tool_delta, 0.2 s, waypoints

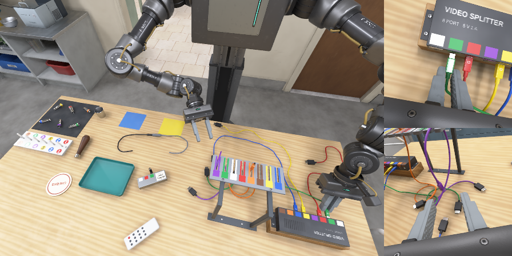R 48 560 375, 25 37 -89, -96 0 -27, 39. L 452 634 143, -9 90 -43, -98 0 21, 10. Base. Camera 693, 0 80 60, 100 0 0

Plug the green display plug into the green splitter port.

R500500500 L505501502500500500490 B500500500
